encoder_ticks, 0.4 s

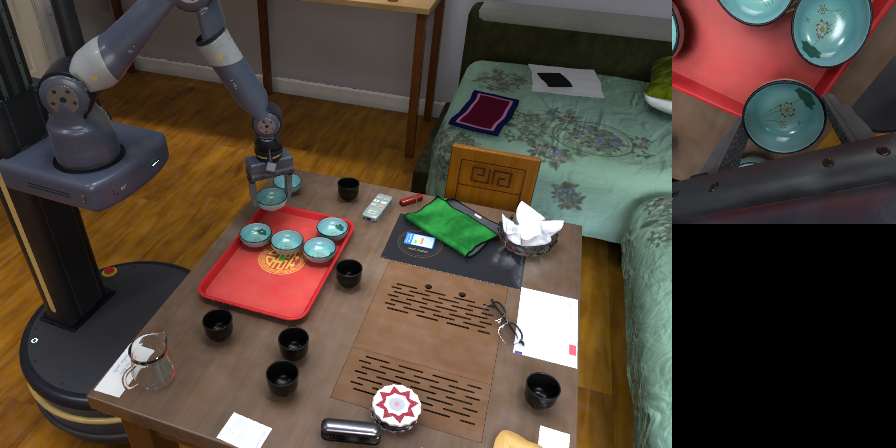R joints -28 58 94 0 29 70, 433 200 84, -1 -1 -100, -66 -75 1, 81. Torso joints 460. Base. Camera 1055 -883 930, -30 74 -60, 92 38 1
1728,2708,3116,2048,2374,2840,81,460,0,0,2048

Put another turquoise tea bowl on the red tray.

1732,2727,3120,2045,2350,2841,75,460,0,0,2048
